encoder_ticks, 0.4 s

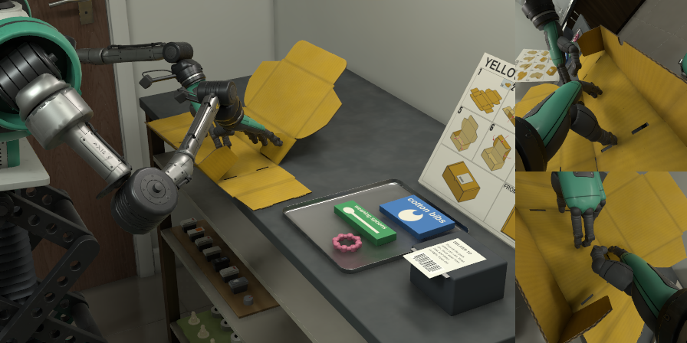R joints 36 38 -39 112 42 -74 12, 485 -103 846, -4 -3 -100, 82 57 -5, 44, tips 56 83 68, 26 138 103, 6 147 108, -36 141 98, -39 119 90. L joints 48 38 -53 100 73 -62 -48, 491 52 836, 22 -1 -97, -4 100 -2, 92, tips 15 7 124, 24 -100 125, 6 -101 126, -10 -40 66, -22 -39 60. Torso joints 250. Base. Camera -190 -1657 1679, 37 81 -45, 90 -44 -3
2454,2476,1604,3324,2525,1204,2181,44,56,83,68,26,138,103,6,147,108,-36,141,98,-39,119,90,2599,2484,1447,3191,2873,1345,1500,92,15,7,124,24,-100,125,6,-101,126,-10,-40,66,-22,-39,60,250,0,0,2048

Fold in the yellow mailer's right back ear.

2456,2474,1603,3320,2525,1205,2178,44,56,83,68,26,138,103,1,145,109,-39,138,99,-37,121,88,2592,2482,1439,3179,2866,1350,1496,77,22,-2,126,25,-91,127,6,-101,125,-10,-40,66,-21,-39,60,249,0,0,2048
